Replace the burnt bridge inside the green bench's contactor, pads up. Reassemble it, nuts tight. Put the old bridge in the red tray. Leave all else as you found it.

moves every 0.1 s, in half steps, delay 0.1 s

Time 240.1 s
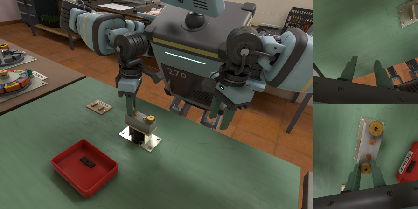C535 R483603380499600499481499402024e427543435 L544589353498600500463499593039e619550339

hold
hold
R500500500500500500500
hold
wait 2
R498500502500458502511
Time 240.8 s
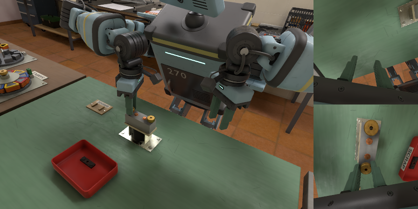C535 R483603380499600499477499403024e427543435 L544589353498600500463499593039e619550340

R497500504500418502500
R498500502500404502500e494516499
R500500500500402502500
R500500500502404502500
R498500500502404502500e496512499
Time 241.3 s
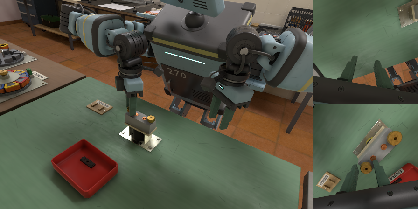C535 R482603380499600498551499414035e425548435 L544589353498600500463499593039e619550340

R498500500502402502500
R498500500502402502500
R500500500502404502500e498510498
R498500500500404502500
R500500500500402502500
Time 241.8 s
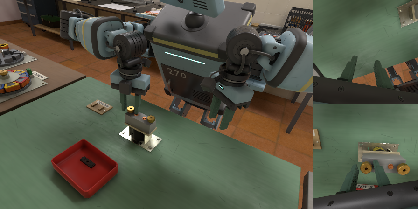C535 R482603380499600498599501489035e425551434 L544589353498600500463499593039e619550340

R500502500502404502500e498512498
R500500500502402502500
R500500500502402502500
R500500500502404502500e501510496
R500500500502418502465
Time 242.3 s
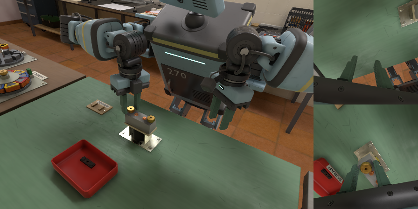C535 R482603380499600499568502573035e425555433 L544589353498600500463499593039e619550340

R500500500500488500500
R500502500498558498500e499490504
R500502500498578498500
R500502500500570500500
R500502500500562500500
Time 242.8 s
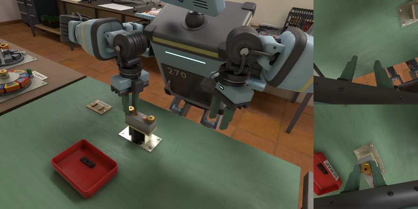C535 R482603380499600499580502560024e425553433 L544589353498600500463499593039e619549340

R500502500498562498500
R500502500498562498500
R498502500498560500500e502488502
R498502500500560500500
R498502500500562498500
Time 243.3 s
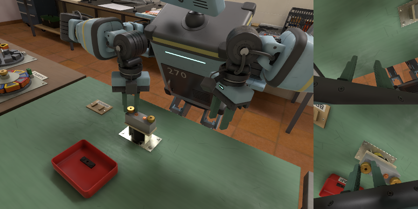C535 R482603380499600499600501506024e425551434 L544589353498600500463499593039e619549340

R498502498498562500500
R498500498498558500500
R498500500500546500500
R498500500500532500500e502490502
R498500500500524500500
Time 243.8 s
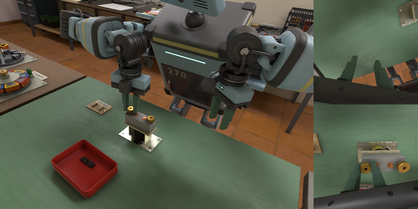C535 R482603380499600499591501459024e425550434 L544589353498600500463499593039e619550340

R500500500500494500500
hold
hold
hold
hold
R500500500500496500515
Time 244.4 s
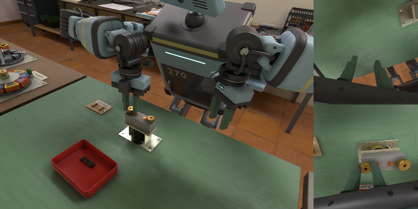C535 R482603380499600499591500458024e425550434 L544589353498600500463499593039e619550340

R500498500
R500484502
R497468504
R484460516500492500500
R470462530500484500500
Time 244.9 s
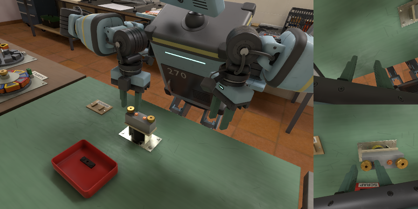C535 R482598381499600499592500460039e424548436 L544589353498600500463499593039e619550340

R453472548500476500500
R441484558500468500500
R435490564502464500500
R437492564502464500500
R437492564500464500500e464508584
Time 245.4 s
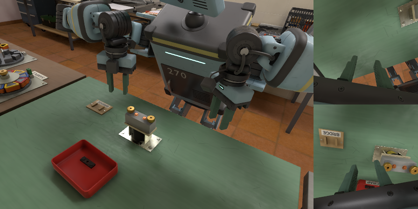C535 R467592395499600499599501487039e413550455 L543589353498600500463499593039e619550340

R437490562500464500500e470506585
R442490556502468502500e476516573
R451492548502472502500e483514560
R465494533500482500500
R477496523500490500500
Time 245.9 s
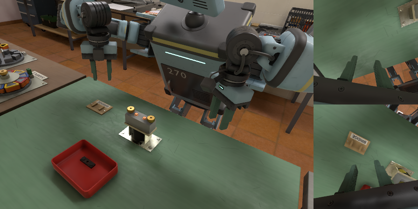C535 R451589410499600498599501517039e407553474 L543589353498600500463499593039e619549340

R486500514
R493498507
hold
hold
hold
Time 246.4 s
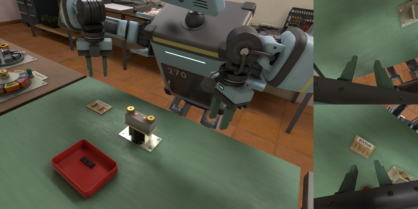C535 R448589413499600498598501520039e406554477 L544589353498600500463499593039e619549340

hold
hold
hold
hold
hold
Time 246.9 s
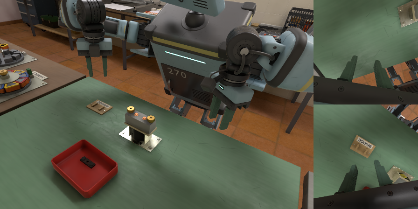C535 R448589413499600499598501520039e406554477 L544589353498600500463499593039e619549340

hold
hold
hold
hold
hold
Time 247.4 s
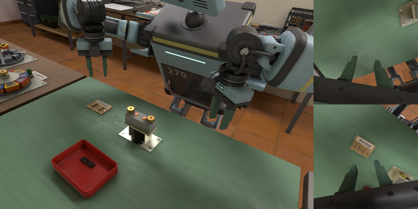C535 R448589413499600499598501520039e406554477 L544589353498600500463499593039e619549340

done
